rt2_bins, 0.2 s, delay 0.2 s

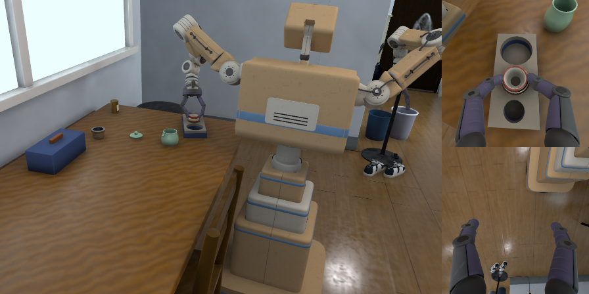R 336 -381 193, -10 0 -100, 0 100 0, 126, tips 0 -74 146, 0 74 147. L 105 471 63, -56 -32 -76, -49 87 0, 38, tips 0 27 146, 0 -28 146. Base. Camera -1460 -138 698, 87 26 -43, 32 -95 7

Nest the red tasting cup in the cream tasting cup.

0 128 128 128 128 128 128 0 128 128 128 128 128 128 128 128 128 128 128 128 163 128 132 128 128 123 128 128 128 128
